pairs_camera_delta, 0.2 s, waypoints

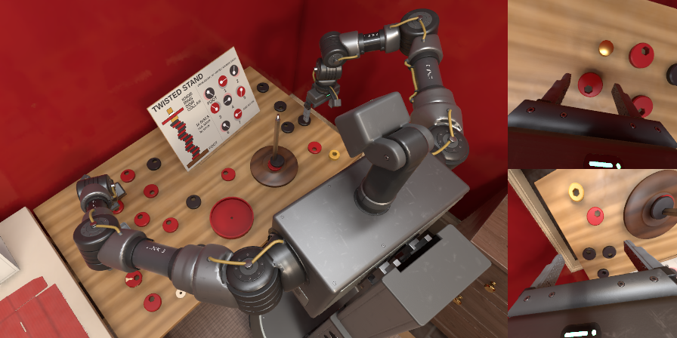R 240 -215 1317, 1 51 86, -82 49 -29, 110. L -512 115 1279, -26 20 94, 76 -56 33, 76. Base. Camera 1210, -1 -51 -86

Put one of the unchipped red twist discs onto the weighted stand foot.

R: position x=+0 y=+0 z=+0 | L: position x=+0 y=+18 z=+31 rotation rx=+0.0 ry=-1.0 rz=-1.7 | base forward=+0 left=+0 turn_left=+0.0
